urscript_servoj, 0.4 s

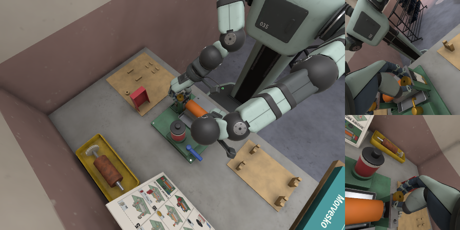R joints 134 -8 39 97 57 -10 37, 542 -80 149, 0 -1 -100, 83 -56 1, 22, tips 12 21 104, 20 56 106, 5 55 106, -8 36 47. L joints 104 -1 26 33 -25 -108 -125, 541 93 149, 0 -1 -100, 97 23 0, 21, tips 12 -23 104, 21 -55 105, 6 -59 106, -8 -36 47. Torso joints 694. Base. Camera 779 165 715, -26 -34 -90, -72 69 -5
servoj([2.3413, -0.1348, 0.6827, 1.6885, 0.9865, -0.1714, 0.6501]) # right
rq_move(185) # right
set_thumb([0.012, 0.021, 0.104]) # right
set_index([0.020, 0.056, 0.106]) # right
set_middle([0.005, 0.055, 0.106]) # right
set_ring([-0.008, 0.036, 0.047]) # right
servoj([1.8106, -0.0226, 0.4477, 0.5796, -0.4387, -1.8832, -2.1874]) # left
rq_move(188) # left
set_thumb([0.012, -0.023, 0.104]) # left
set_index([0.021, -0.055, 0.105]) # left
set_middle([0.006, -0.059, 0.106]) # left
set_ring([-0.008, -0.036, 0.047]) # left
set_torso([0.694])
set_base([0.000, 0.000, 0.0000])

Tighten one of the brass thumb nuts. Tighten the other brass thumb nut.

servoj([2.3901, -0.0158, 0.6490, 1.8258, 0.7896, 0.0027, 0.3773]) # right
rq_move(163) # right
set_thumb([0.012, 0.016, 0.104]) # right
set_index([0.020, 0.060, 0.106]) # right
set_middle([0.005, 0.060, 0.106]) # right
set_ring([-0.008, 0.035, 0.048]) # right
servoj([1.9165, 0.0763, 0.4721, 0.8192, -0.3249, -1.6307, -2.0288]) # left
rq_move(166) # left
set_thumb([0.011, -0.018, 0.104]) # left
set_index([0.020, -0.059, 0.106]) # left
set_middle([0.006, -0.063, 0.106]) # left
set_ring([-0.008, -0.035, 0.047]) # left
set_base([0.000, 0.000, -0.0003])
